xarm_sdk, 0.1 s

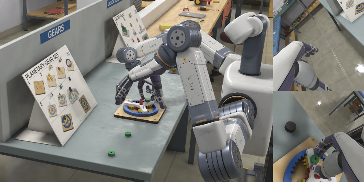R 470 -237 61, 0 1 -100, -94 -35 -1, 26, tips 15 26 124, 24 67 125, 6 67 125, -10 40 63, -22 40 56. L 322 458 339, 0 0 -100, -100 0 0, 96, tips 15 12 123, 21 -106 124, 4 -106 125, -13 -107 122, -28 -104 102. Camera 42 1581 828, 24 -90 -37, -96 -27 5
right.set_servo_cartesian([469.7, -237.3, 60.8, -179.6, 0.5, -69.5])
right.set_gripper_position(227)
right.move_thumb(15.2, 26.3, 124.2)
right.move_index(23.8, 67.2, 125.5)
right.move_middle(6.4, 66.8, 125.3)
right.move_ring(-10.0, 39.9, 62.6)
right.move_little(-22.0, 40.2, 55.7)
left.set_servo_cartesian([322.4, 457.6, 338.5, 179.9, 0.0, -89.9])
left.set_gripper_position(850)
left.move_thumb(15.1, 12.0, 123.1)
left.move_index(21.1, -105.7, 124.2)
left.move_middle(4.0, -106.2, 125.3)
left.move_ring(-12.5, -106.9, 121.5)
left.move_little(-28.1, -104.4, 102.2)

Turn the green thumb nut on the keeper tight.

right.set_servo_cartesian([468.6, -238.4, 61.8, -180.1, -0.1, -38.4])
right.set_gripper_position(226)
right.move_thumb(15.3, 26.4, 124.3)
right.move_index(23.7, 67.3, 125.5)
right.move_middle(6.3, 66.6, 125.3)
right.move_ring(-10.1, 39.9, 64.8)
right.move_little(-21.5, 40.8, 56.7)
left.set_servo_cartesian([321.9, 457.4, 338.9, 180.0, -0.1, -89.9])
